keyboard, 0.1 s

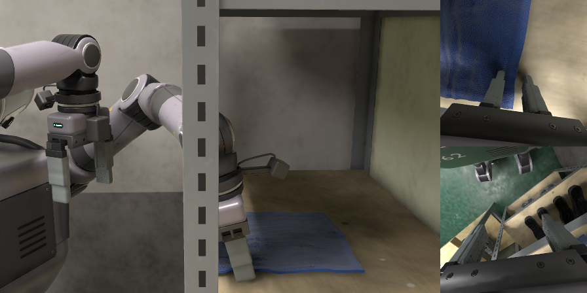R -220 258 771, 0 100 0, 42 0 91, 94. L 36 352 681, 26 96 9, 5 8 -100, 32. Camera 1317, 0 24 97, 100 0 0

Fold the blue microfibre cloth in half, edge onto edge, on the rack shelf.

L> x32
